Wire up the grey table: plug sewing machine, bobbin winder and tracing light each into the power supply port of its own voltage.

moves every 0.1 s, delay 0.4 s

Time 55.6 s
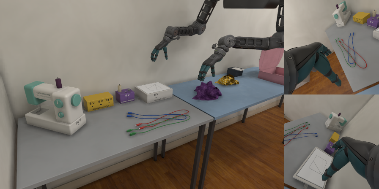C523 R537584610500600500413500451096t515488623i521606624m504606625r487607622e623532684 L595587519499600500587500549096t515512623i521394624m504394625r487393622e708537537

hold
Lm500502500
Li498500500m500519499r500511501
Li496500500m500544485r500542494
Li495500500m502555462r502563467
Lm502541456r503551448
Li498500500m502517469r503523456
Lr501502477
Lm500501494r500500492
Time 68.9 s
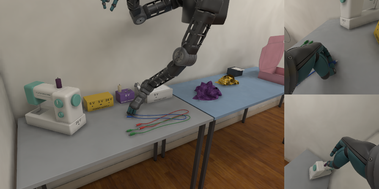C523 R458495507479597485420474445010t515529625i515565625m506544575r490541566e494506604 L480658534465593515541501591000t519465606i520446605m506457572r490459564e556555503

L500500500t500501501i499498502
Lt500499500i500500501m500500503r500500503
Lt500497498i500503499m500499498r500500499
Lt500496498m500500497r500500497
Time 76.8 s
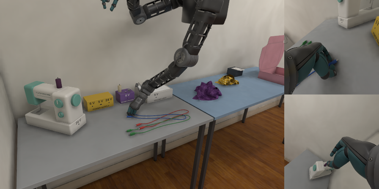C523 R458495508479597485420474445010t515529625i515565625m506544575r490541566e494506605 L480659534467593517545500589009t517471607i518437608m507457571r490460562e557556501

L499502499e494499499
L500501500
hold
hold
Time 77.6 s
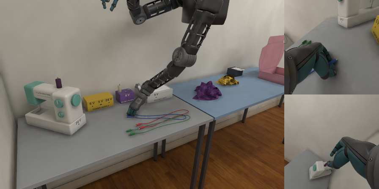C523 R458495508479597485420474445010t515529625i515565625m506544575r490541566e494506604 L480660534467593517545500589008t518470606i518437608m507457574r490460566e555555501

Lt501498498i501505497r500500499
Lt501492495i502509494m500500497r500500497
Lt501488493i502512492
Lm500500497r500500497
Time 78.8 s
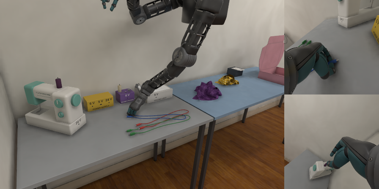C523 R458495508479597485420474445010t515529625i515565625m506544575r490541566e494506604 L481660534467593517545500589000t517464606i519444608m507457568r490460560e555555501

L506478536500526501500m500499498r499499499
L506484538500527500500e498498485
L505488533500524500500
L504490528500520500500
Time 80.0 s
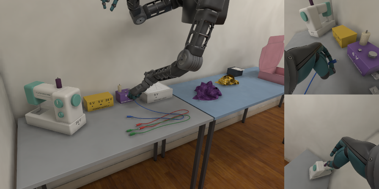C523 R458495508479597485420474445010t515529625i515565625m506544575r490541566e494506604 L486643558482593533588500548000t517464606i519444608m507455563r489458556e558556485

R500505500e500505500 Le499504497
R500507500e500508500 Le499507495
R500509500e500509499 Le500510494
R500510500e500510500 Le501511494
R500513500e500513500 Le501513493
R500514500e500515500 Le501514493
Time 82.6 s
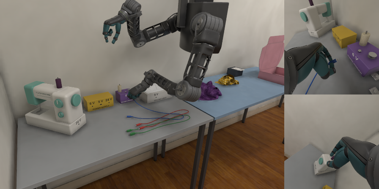C523 R458536508479597485420474445010t515529625i515565625m506544575r490541566e494547605 L486642558482593533588500548000t518465606i519444608m507455563r489457555e557593472

R500508500e500508500
R500506500 L500501500
R500504500
hold
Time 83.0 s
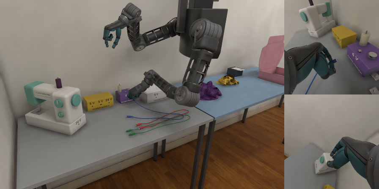C523 R458541508479597485420474445010t515529625i515565625m506544575r490541566e494553604 L486642558482593533588500548000t518465606i519444608m507455563r489457555e556600472

hold
hold
L498507504
L495514509500499500500
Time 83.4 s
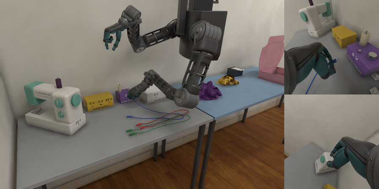C523 R458544508479597485420474445010t515529625i515565625m506544575r490541566e494555605 L486642558482593533588500548000t518465606i519444608m507455563r489457555e556602472

L494519513
L494520513
L494518510
L495513507
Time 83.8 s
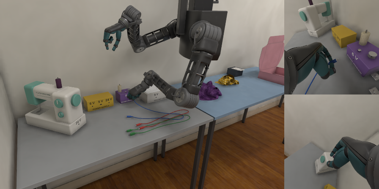C523 R458544507479597485420474445010t515529625i515565625m506544575r490541566e494555605 L485644559482593533588500548000t518465606i519444608m507455563r489457555e556602472

L498507504
L500502502
hold
hold
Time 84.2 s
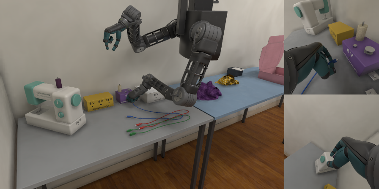C523 R458544508479597485420474445010t515529625i515565625m506544575r490541566e494555605 L482652564482593533587500549000t518465606i519444608m507455563r489457555e555603479

L502504494e500501493
L505509489e503501489
L504514490e504500492
L502514497e503500499
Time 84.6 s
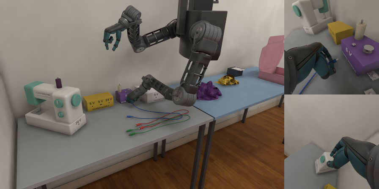C523 R458544508479597485420474445010t515529625i515565625m506544575r490541566e494555605 L482653565482593533587500549000t518465606i519444608m507455563r489457555e555603480

L500509500
L500503500
hold
hold
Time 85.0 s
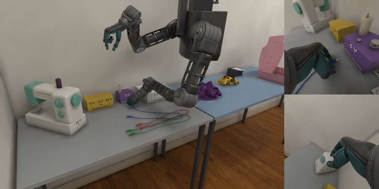C523 R458544507479597485420474445010t515529625i515565625m506544575r490541566e494555604 L484657562482593533587500549000t518465606i519444608m507455563r489457555e556603477

Lt502490495i501509494
Lt500497498i500503498
Lt500501500i500499500
Lt500504501i500497500
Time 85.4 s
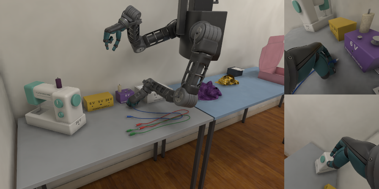C523 R458544507479597485420474445010t515529625i515565625m506544575r490541566e494555605 L484658562482593533587500549000t518465606i519444608m507455563r489457555e556604477

Lt500505501i500495500
Lt499509501i499490499m500501505r500502504
Lt499504500i499492500m500502507r500501505
Li499496500m500502507r500500506
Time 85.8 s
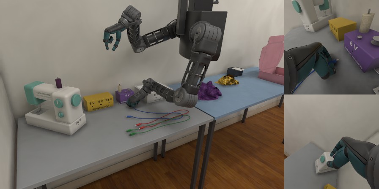C523 R458544508479597485420474445010t515529625i515565625m506544575r490541566e494555605 L484658562482593533587500549001t518466606i519443608m507455563r489457555e556604477

L500499500m499500506r500501506
L501491500m499499504
L503482500m500499503r501502504
L511478498
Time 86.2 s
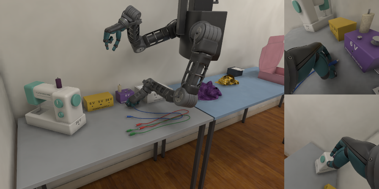C523 R458544508479597485420474445010t515529625i515565625m506544575r490541566e494555605 L483658562482593533587500549013t517473607i518434608m507457568r489458559e556604477

L518480495500499500500
L519485494e508499489
L515490497e505499492
L507495499
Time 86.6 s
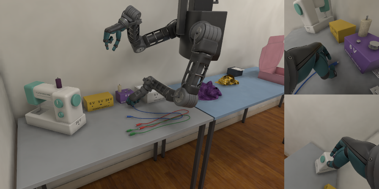C523 R458544508479597485420474445010t515529625i515565625m506544575r490541566e494555605 L484653562482593533587500549012t517472607i517434608m506457573r490460565e556603477

L503498500
hold
hold
L499492502500498500500t500499500i500501500
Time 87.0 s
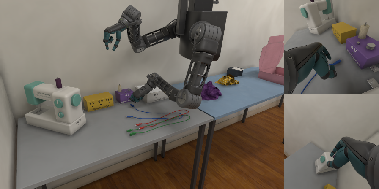C523 R458544507479597485420474445010t515529625i515565625m506544575r490541566e494555605 L491648560481593533587500550012t517472607i517434608m506457574r490460566e559603473

L499484504500496500500
L499489506500493500500
L499501505500492500500
L500510504500493500500
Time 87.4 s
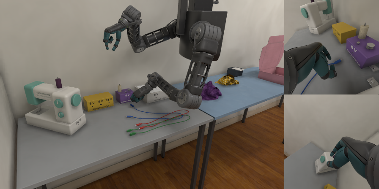C523 R458544508479597485420474445010t515529625i515565625m506544575r490541566e494555605 L492647559481593532587500550012t517472607i517434608m506457574r490460566e560603473

L500513501500495500500
L500509500
hold
L500501500
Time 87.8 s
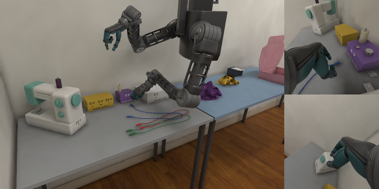C523 R458544508479597485420474445010t515529625i515565625m506544575r490541566e494555605 L491644562478593531581500558011t517472607i517435608m507457574r490460566e560605477

hold
hold
hold
L496503500
L492508500
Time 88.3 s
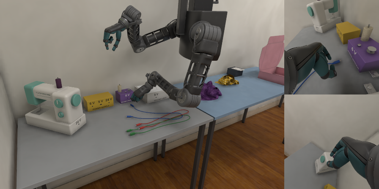C523 R458544508479597485420474445010t515529625i515565625m506544575r490541566e494555605 L491648562477593530580500561011t517472607i517435608m507457574r490460566e561605480

L488512500e492499503
L486515501e491499504
L486515500e492499505
L489514500
L494512500
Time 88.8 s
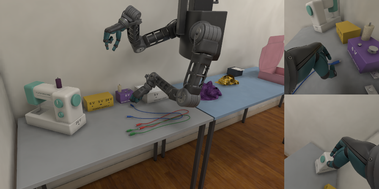C523 R458544508479597485420474445010t515529625i515565625m506544575r490541566e494555605 L489650562477593530580500561011t517472607i517435608m507457574r490460566e560605480

L498510500
R500500500
hold
L500500500
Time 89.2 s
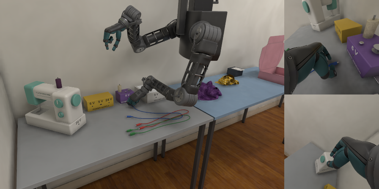C523 R458544508479597485420474445010t515529625i515565625m506544575r490541566e494555605 L484656562477593530580500561011t517472607i517435608m507457574r490460566e557605482

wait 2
L500502500
L500505500499499500500
L500506501
L500506501
